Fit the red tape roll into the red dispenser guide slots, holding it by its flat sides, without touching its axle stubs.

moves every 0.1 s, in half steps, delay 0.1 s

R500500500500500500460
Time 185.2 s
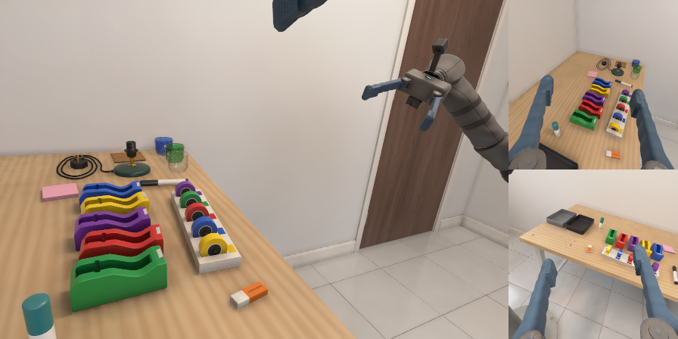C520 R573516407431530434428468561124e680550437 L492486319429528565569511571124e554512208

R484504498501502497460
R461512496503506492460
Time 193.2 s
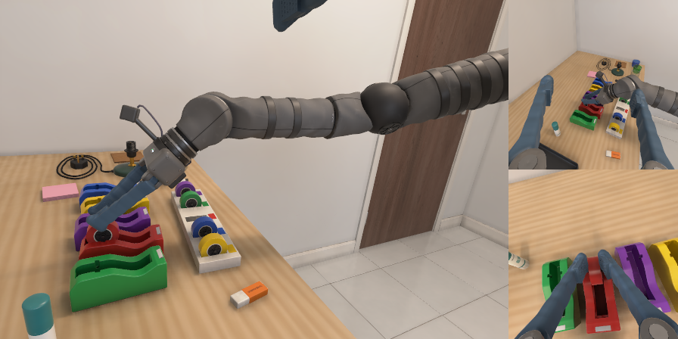C520 R437567357432567470459500591017e562515396 L492486319429528565569511571124e554512208

hold
hold
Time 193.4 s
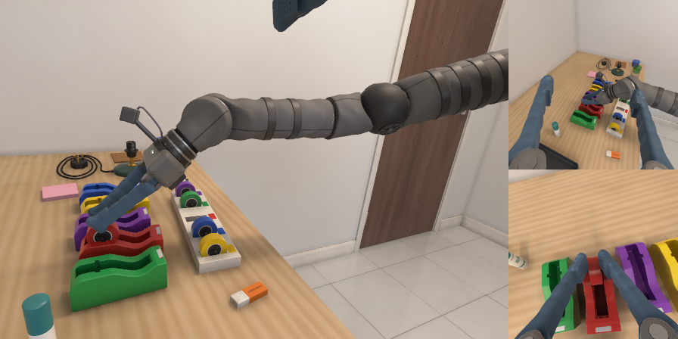C520 R437568357432567470459500591017e562515396 L492486319429528565569511571124e554512208

hold
R499502503
R499506503
R498508501
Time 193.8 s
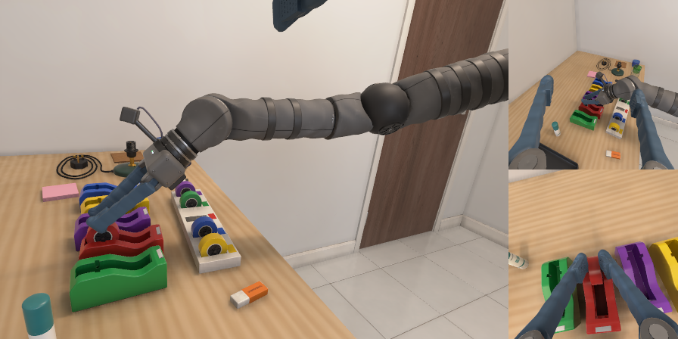C520 R437568357432567470459500591017e562515396 L492486319429528565569511571124e554512208

R500510500
R500512500
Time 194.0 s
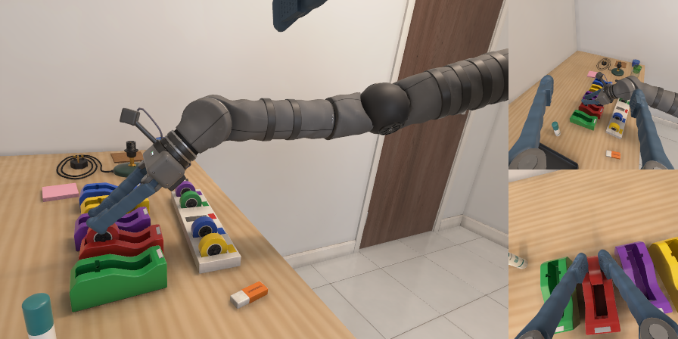C520 R437569357432567470459500591017e562515395 L492486319429528565569511571124e554512208

R500512500
R500512500
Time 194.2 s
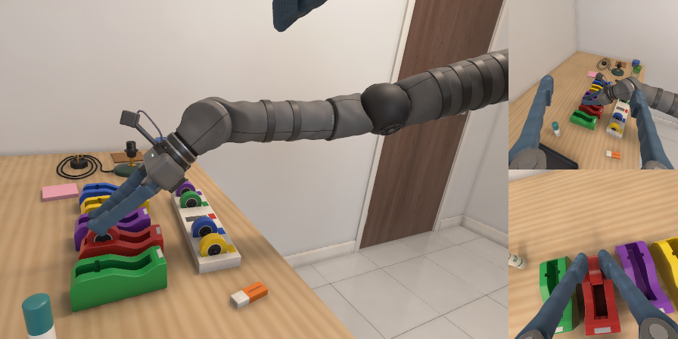C520 R437570357432567470459500591017e562515395 L492486319429528565569511571124e554512208

R500512500
R500514500
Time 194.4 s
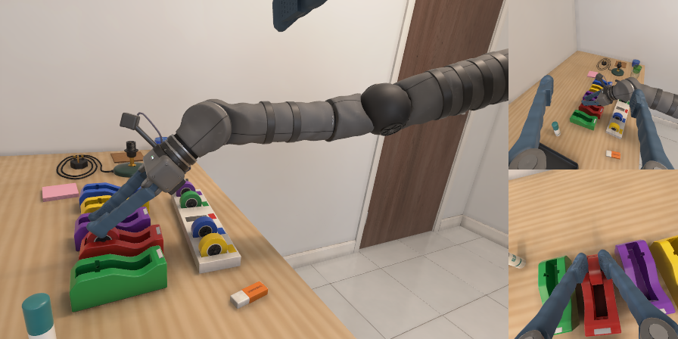C520 R437570357432567470459500591017e562515394 L492486319429528565569511571124e554512208

hold
R500508500
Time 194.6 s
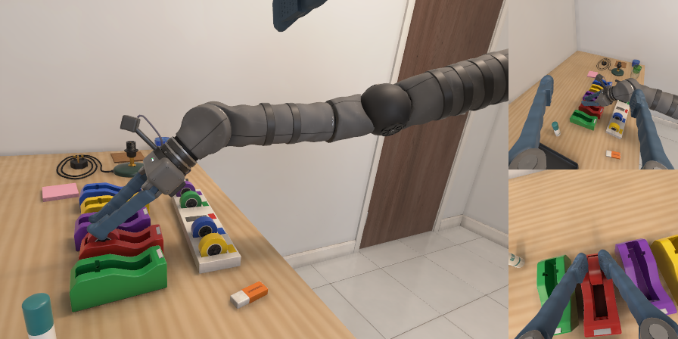C520 R437572357432567470459500591017e562515394 L492486319429528565569511571124e554512208

R500500500
hold
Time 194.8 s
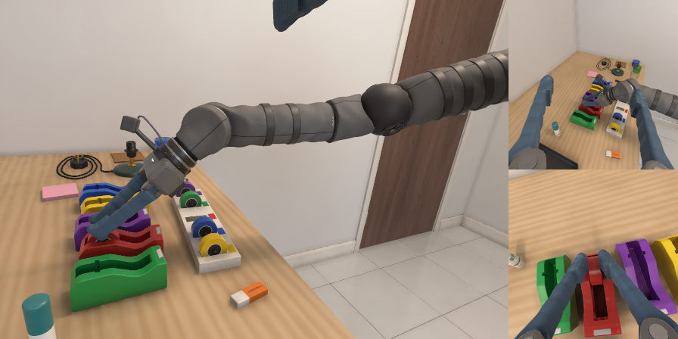C520 R437572357432567470459500591017e562515393 L492486319429528565569511571124e554512208

hold
hold
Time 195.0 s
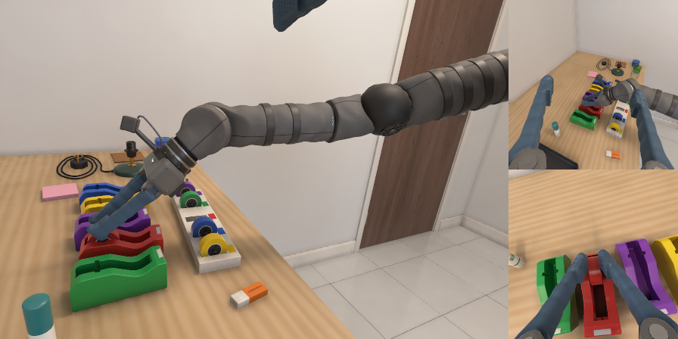C520 R437572357432567470459500591017e562515394 L492486319429528565569511571124e554512208

hold
hold
R500500500500500500527
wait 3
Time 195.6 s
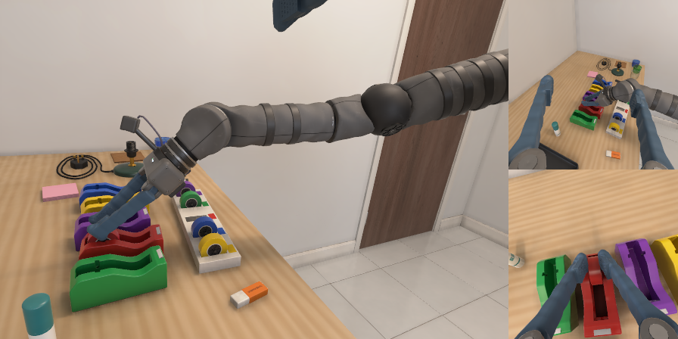C520 R437572357432567470459500591017e562515394 L492486319429528565569511571124e554512208

hold
hold
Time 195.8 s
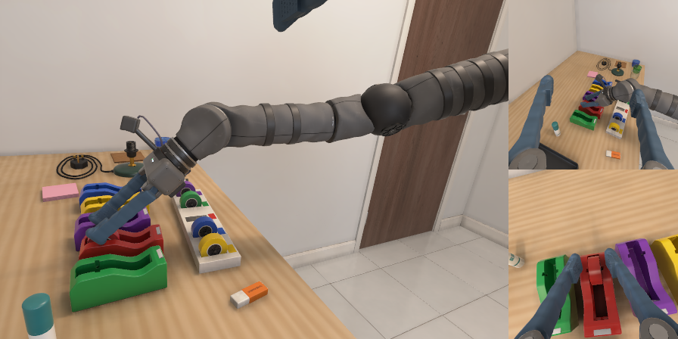C520 R437572357432567470459500591045e562515394 L492486319429528565569511571124e554512208

R500496500
R500486500
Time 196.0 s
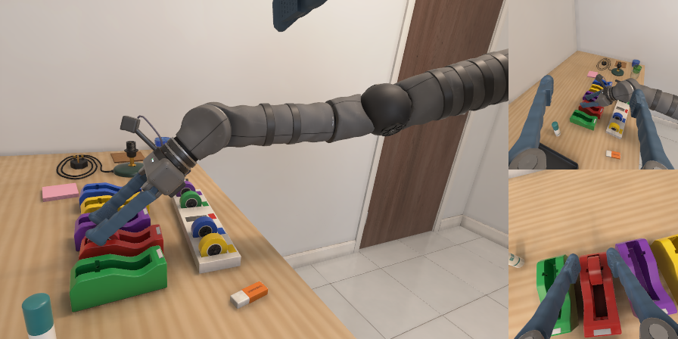C520 R437572357432567470459500591045e562515394 L492486319429528565569511571124e554512208

R503468501
R506446504
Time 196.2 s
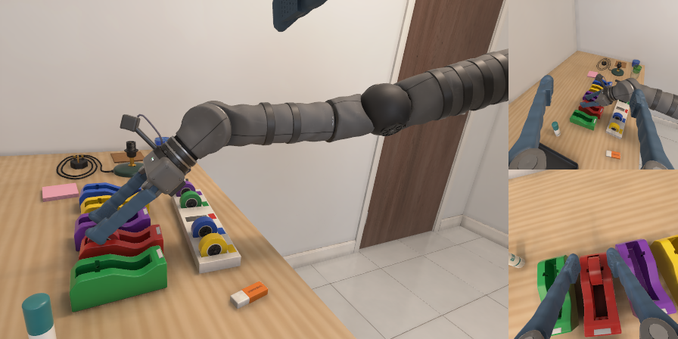C520 R437571357432567470459500591045e562515394 L492486319429528565569511571124e554512208

R514424507
R528408514
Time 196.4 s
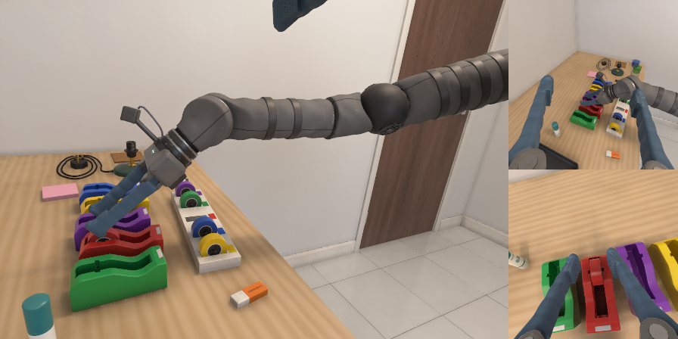C520 R438568357432567470459500591045e563515396 L492486319429528565569511571124e554512208

R541402519
R549406522
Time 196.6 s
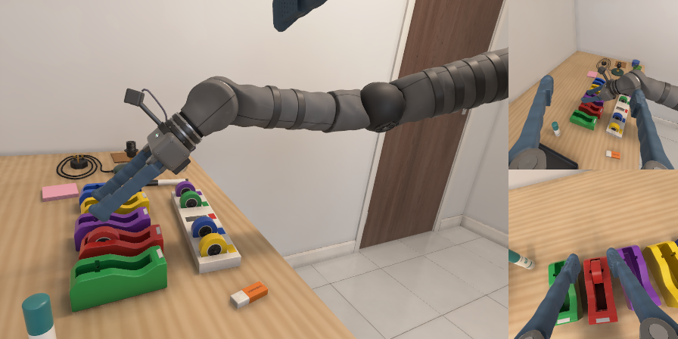C520 R440559358432567470460500591045e563515402 L492486319429528565569511571124e554512208

R549420522
R541440517
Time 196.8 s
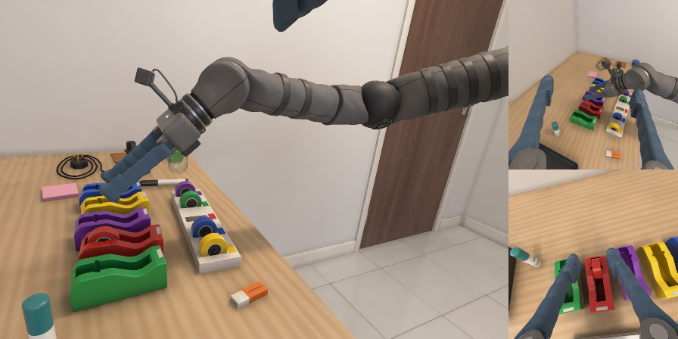C520 R444551360432567470460500592045e565515410 L492486319429528565569511571124e554512208

R530458513
R519476507
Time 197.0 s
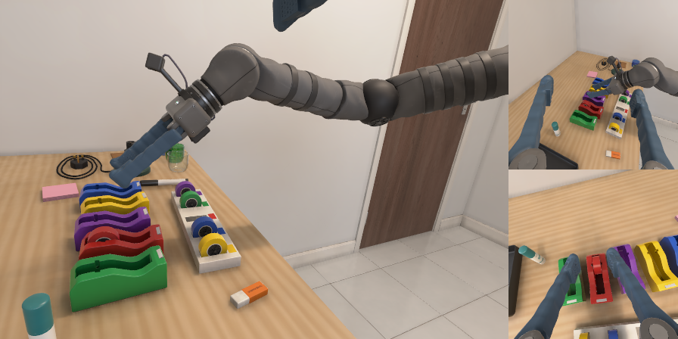C520 R447546361432567470460500592045e566514415 L492486319429528565569511571124e554512208

hold
hold
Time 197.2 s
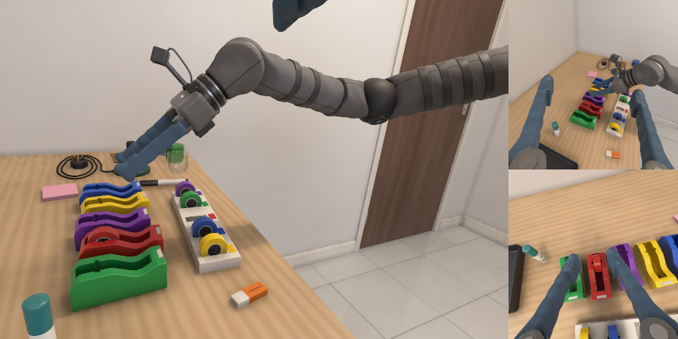C520 R449544362432567470460500591045e567514418 L492486319429528565569511571124e554512208

hold
hold
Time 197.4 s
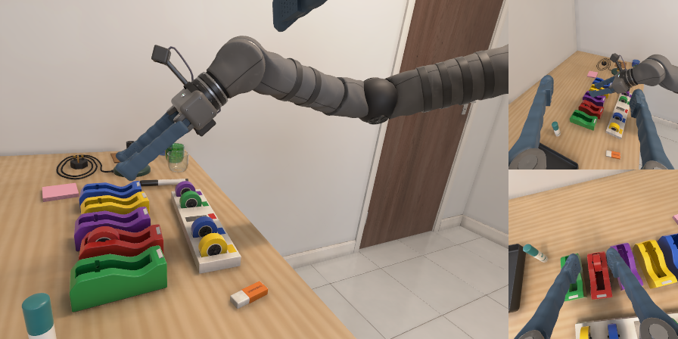C520 R449544362432567470459500591045e567514418 L492486319429528565569511571124e554512208

hold
hold
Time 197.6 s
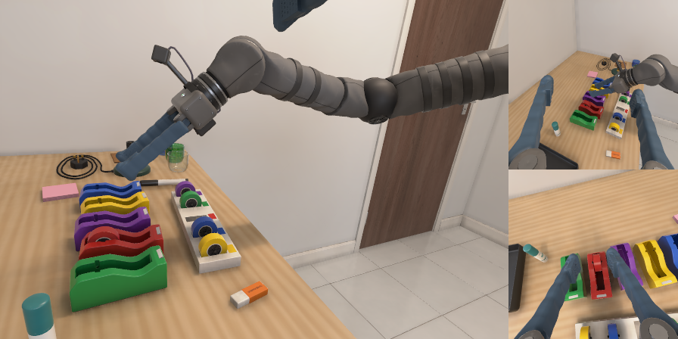C520 R449544362432567470459500591045e567514418 L492486319429528565569511571124e554512208

hold
hold
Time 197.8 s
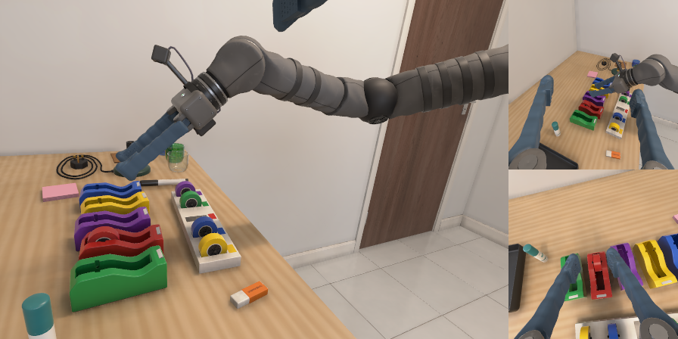C520 R449544362432567470459500591045e567514418 L492486319429528565569511571124e554512208

hold
hold
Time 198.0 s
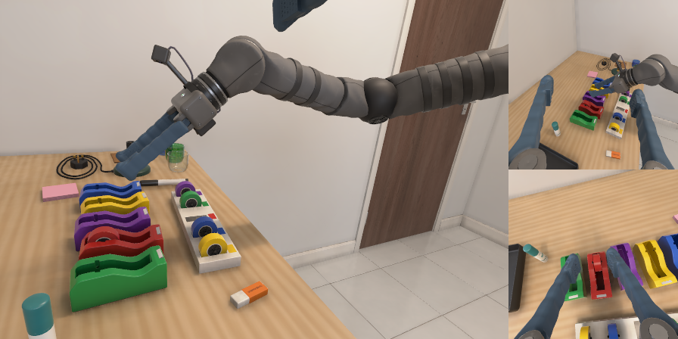C520 R449544362432567470459500591045e567514418 L492486319429528565569511571124e554512208

done
